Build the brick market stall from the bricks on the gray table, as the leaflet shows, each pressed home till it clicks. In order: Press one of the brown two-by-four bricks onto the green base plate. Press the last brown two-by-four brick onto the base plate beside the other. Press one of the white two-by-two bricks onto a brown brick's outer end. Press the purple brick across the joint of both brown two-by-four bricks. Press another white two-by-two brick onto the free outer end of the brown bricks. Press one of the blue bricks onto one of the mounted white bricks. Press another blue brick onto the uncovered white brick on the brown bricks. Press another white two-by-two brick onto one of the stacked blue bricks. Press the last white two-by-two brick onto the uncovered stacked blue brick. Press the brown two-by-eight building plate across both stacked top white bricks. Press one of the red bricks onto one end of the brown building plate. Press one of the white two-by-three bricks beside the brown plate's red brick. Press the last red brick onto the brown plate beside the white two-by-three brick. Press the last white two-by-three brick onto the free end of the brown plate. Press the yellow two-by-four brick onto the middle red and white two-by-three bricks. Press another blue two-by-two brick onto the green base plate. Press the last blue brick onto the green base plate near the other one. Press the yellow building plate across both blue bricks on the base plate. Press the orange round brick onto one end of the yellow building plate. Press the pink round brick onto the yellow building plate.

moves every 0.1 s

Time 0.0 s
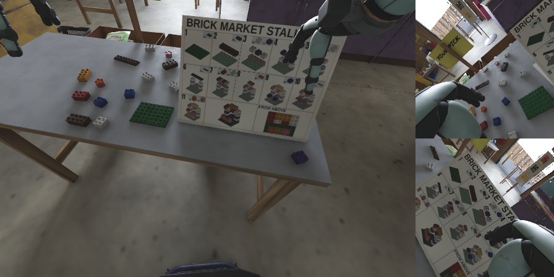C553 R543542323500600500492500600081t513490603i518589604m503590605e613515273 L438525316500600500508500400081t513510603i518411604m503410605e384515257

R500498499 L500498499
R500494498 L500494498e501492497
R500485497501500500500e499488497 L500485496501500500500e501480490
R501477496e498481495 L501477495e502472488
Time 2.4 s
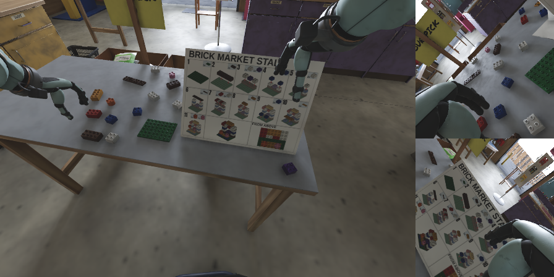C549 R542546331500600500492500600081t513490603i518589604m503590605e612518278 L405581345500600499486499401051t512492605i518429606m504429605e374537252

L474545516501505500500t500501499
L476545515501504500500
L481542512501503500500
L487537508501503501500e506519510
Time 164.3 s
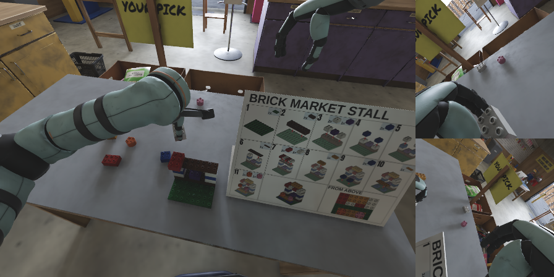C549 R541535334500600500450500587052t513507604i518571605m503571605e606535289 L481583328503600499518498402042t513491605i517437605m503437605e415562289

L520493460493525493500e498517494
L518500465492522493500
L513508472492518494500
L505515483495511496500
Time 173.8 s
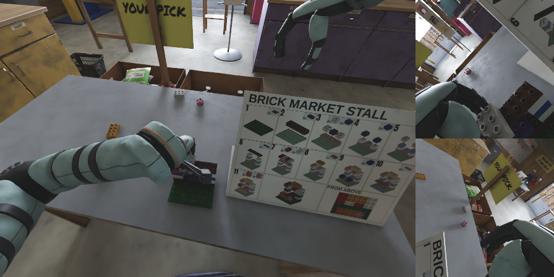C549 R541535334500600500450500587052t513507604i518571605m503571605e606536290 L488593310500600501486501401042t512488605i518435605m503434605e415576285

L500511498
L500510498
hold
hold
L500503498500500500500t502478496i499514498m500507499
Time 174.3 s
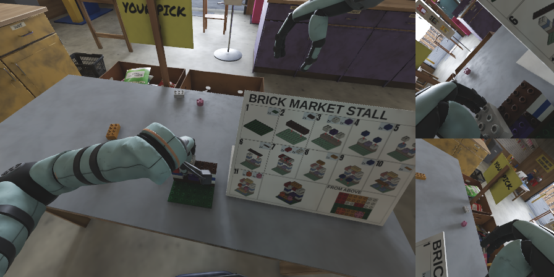C549 R541535334500600500450500587052t513507604i518571605m503571605e606536290 L488594310500600500486500401042t512489604i518435605m503434605e415577285

L500498499t501492500i500505500m500503500
L500498499t500501500i500499500m500499500
Lt500501500i500499500
Lt500501500i500498500m500498500
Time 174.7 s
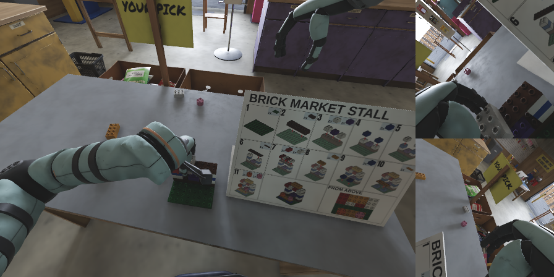C549 R541535334500600500450500587052t513507604i518571605m503571605e606535289 L488593310500600500486500401046t512491605i518433606m503433605e415576285

L499498498t500501500i500498500m500497500
L499496498t500505500i500494500m500494500
L500495499500501500500t501506500i500492500m500493500
L500496499
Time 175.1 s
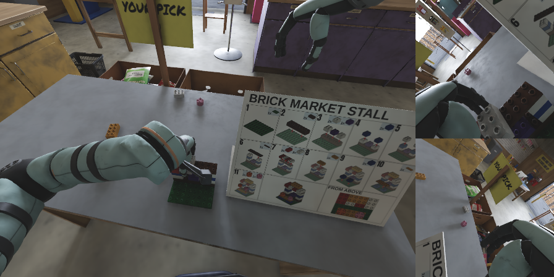C549 R541535334500600500450500587052t513507604i518571605m503571605e606535289 L488592310500600500485500401056t512495605i518427606m503427605e415575285

Lt501502500
hold
hold
Lt500496500i500503500m501505500
hold
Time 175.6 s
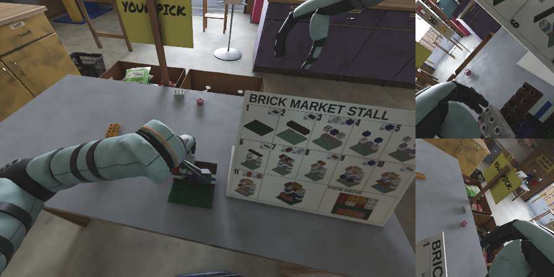C549 R541535334500600500450500587052t513507604i518571605m503571605e606535289 L488592310500600500485500401059t513497605i518425606m503426605e415575285

Lt500496500i500503500m500505500
Lt500496500i500504500m500505500
Lt500496500m500505500
Lt500496500i500504500m500505500
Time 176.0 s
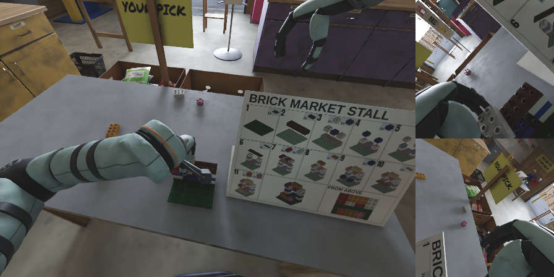C549 R541535334500600500450500587052t513507604i518571605m503571605e606536289 L488592310500600500485500401048t513491605i518430606m503433605e415575285

Lt500496500i500504500m500505500
Lt500501500i500504500m500500499
Li500505500m500499500
Li500505500
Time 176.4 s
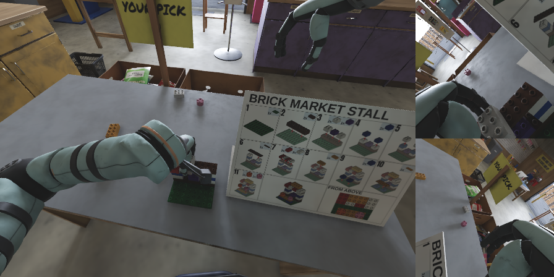C549 R541535334500600500450500587052t513507604i518571605m503571605e606536289 L488592310500600500485500401046t513493605i518435606m503433605e415575285

Lt500495500i500503500m500502500
Lt501483498i499508498m500506499
Lt502473495i499514497m500509498
Lt502472494i499517496m500509498
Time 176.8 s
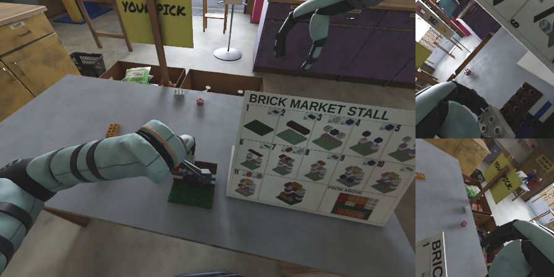C549 R541535334500600500450500587052t513507604i518571605m503571605e606536289 L488592310500600500485500401043t513490605i518435605m503435605e415575285

Lt502471493i500519495m500511497
Li500520495
hold
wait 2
L500497499
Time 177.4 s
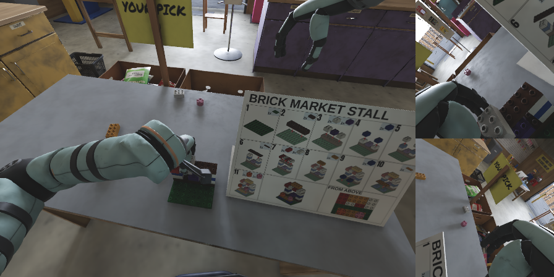C549 R541535334500600500450500587052t513507604i518571605m503571605e606536289 L488592310500600500485500401042t513490605i518436605m503435605e415575285

L500495499
L499494498
L499494499499500499500
L498495500497499497500
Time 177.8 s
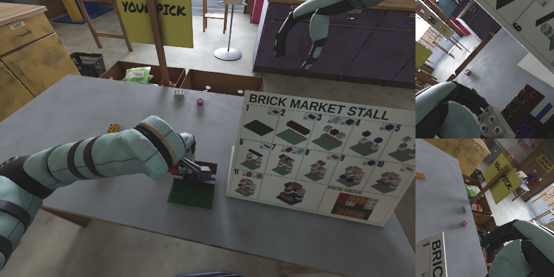C549 R541535334500600500450500587052t513507604i518571605m503571605e606536289 L488590310501600499485499401042t513490605i518436605m503435605e415573285

L497496501494499495500
L496497502493499494500
L496497501493499494500e497510494
L497497501494500494500
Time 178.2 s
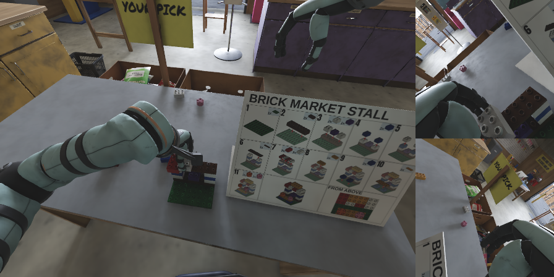C549 R541535334500600500450500587052t513507604i518571605m503571605e606536289 L487589310510599488486490402042t513490605i518436605m503435605e413575284

L497497501494500495500
hold
hold
hold
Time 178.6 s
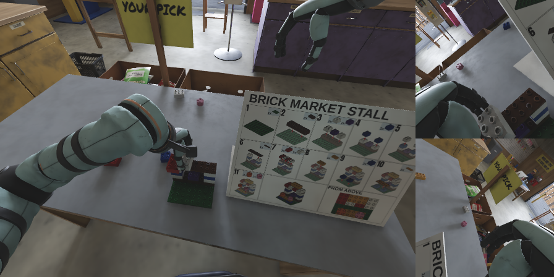C549 R541535334500600500450500587052t513507604i518571605m503571605e606536289 L487589311513598484485486402042t513490605i518436605m503435605e412577283

L499502499500499500500
L499506500499498500500
L499505500
L499502499
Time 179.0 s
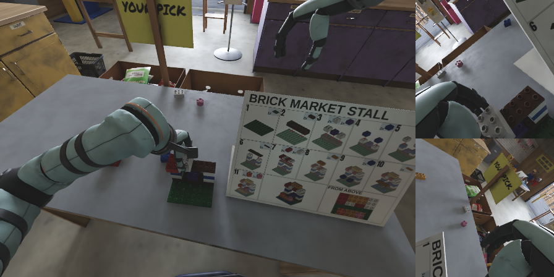C549 R541535334500600500450500587052t513507604i518571605m503571605e606536289 L486591311514598484487485402042t513490605i518436605m503435605e412578282

L500500498
L501500497
L501499496
L501499496501500501500
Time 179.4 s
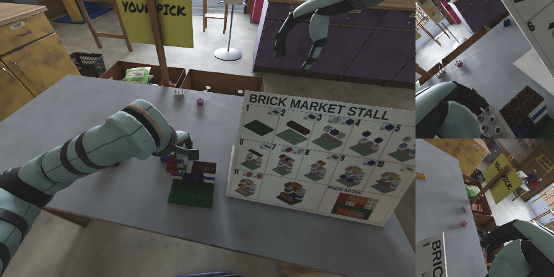C549 R541535334500600500450500587052t513507604i518571605m503571605e606536289 L487592310513598484487486402042t513490605i518436605m503435605e412578282

L502500496504500504500
L503501495508501507500
L503501495510501509500
L502501496509500508500
